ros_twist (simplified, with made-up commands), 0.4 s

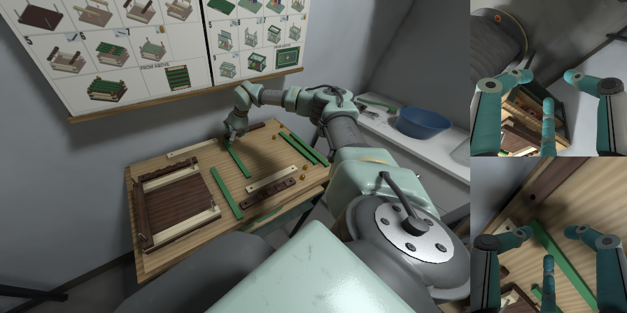R 616 -394 208, 28 5 -96, -93 -22 -29, 50, tips 0 -33 147, 29 16 146, -29 17 147. L 300 402 297, 0 0 -100, 29 96 0, 49, tips 0 33 147, 28 -17 146, -28 -16 147. Base. Head -34 46. Camera 92 -45 715, 57 -40 -72, -57 -82 0

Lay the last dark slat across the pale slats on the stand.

right_twist: {linear: {x: 0.061, y: -0.199, z: -0.057}, angular: {x: 0.03, y: -0.08, z: -0.56}}
right_gripper: {position: 0.050}
right_thumb: {thumb_x: 0.000, thumb_y: 0.000, thumb_z: 0.000}
right_index: {index_x: 0.000, index_y: 0.000, index_z: 0.000}
right_middle: {middle_x: 0.000, middle_y: 0.000, middle_z: 0.000}
left_twist: {linear: {x: 0.000, y: -0.001, z: 0.000}, angular: {x: 0.00, y: 0.00, z: 0.00}}
left_gripper: {position: 0.049}
left_thumb: {thumb_x: 0.000, thumb_y: 0.000, thumb_z: 0.000}
left_index: {index_x: 0.000, index_y: 0.000, index_z: 0.000}
left_middle: {middle_x: 0.000, middle_y: 0.000, middle_z: 0.000}
cmd_vel: {linear: {x: 0.000, y: 0.000}, angular: {z: 0.000}}
head: {pan: 0.00, tilt: 0.00}
